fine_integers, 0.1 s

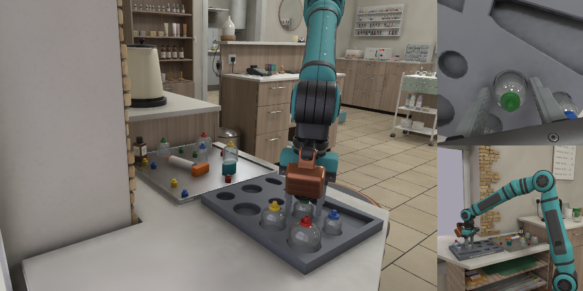R 479 508 764, 0 0 -100, -74 67 0, 52. Camera 903 1016 1096, -38 -87 -30, -92 40 2
47890,50823,76377,-12771,28690,-30,5164

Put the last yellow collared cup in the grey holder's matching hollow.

47908,50684,80427,-12769,28686,-26,5164
